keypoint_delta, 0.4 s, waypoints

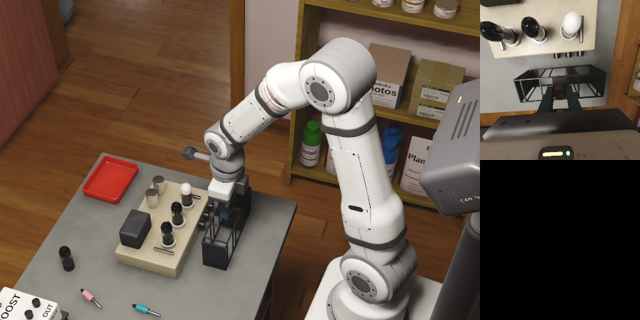R -29 1218 997, 0 100 0, 31 0 95, 24. Base. Camera 2162, 0 73 69, 100 0 0

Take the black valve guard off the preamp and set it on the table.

R500501501495499481506500515 B500500500
